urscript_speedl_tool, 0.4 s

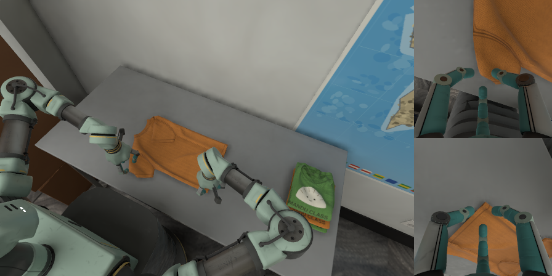R 30 830 295, -1 100 4, -98 -2 21, 37, tips 0 -27 147, 23 13 147, -23 13 147. L -312 829 389, 4 100 3, 86 -5 50, 37, tips 0 27 147, 23 -13 147, -23 -14 147. Base. Camera 888, 2 85 53, 100 -3 0

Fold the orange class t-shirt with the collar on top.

speedl(in_tool([0.000, 0.000, 0.003, 0.00, 0.00, 0.00]), a=5) # right
rq_move(189) # right
set_thumb([0.000, 0.000, 0.000]) # right
set_index([0.000, 0.000, 0.000]) # right
set_middle([0.000, 0.000, 0.000]) # right
speedl(in_tool([-0.002, -0.003, 0.003, 0.00, 0.00, 0.00]), a=5) # left
rq_move(188) # left
set_thumb([0.000, 0.000, 0.000]) # left
set_index([0.000, 0.000, 0.000]) # left
set_middle([0.000, 0.000, 0.000]) # left
set_base([0.000, 0.000, 0.000])
